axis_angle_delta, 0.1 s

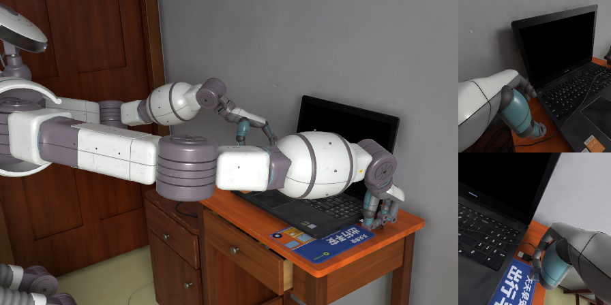R 788 -745 178, -9 17 -98, 99 -10 -10, 0, tips 24 46 133, 28 64 135, 9 56 78. L 811 -270 260, -12 -36 -93, -95 30 0, 73, tips 21 -12 153, 30 -104 155, 6 -105 154. Camera -220 -1413 825, 59 74 -34, 77 -63 -5

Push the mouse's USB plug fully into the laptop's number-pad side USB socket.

right position: 0.0 0.1 0.0; thumb: 0.0 0.6 -0.3; index: 0.1 -0.7 -0.5; middle: 0.0 0.0 0.0
left position: 0.9 -0.5 -1.7; rotation: 0.79 -0.16 0.59 6.8; gripper: 7.3; thumb: 0.0 0.0 0.0; index: 0.0 0.0 0.0; middle: 0.0 0.0 0.0
